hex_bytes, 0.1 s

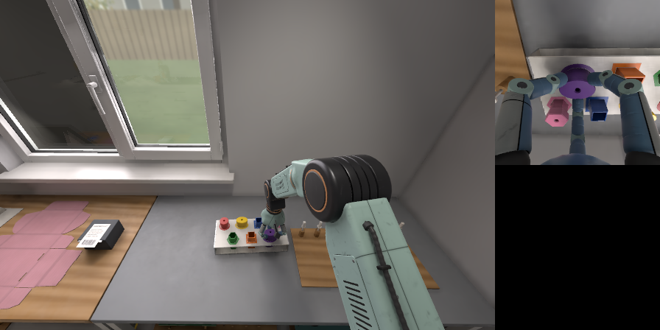R 98 698 479, -1 100 0, -89 -1 46, 33, tips 0 -24 145, 21 12 145, -22 14 146. Base. Camera 799, 0 58 81, 100 0 0

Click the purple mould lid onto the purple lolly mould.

801800814800800800DF1800800800800800800800800800800800800
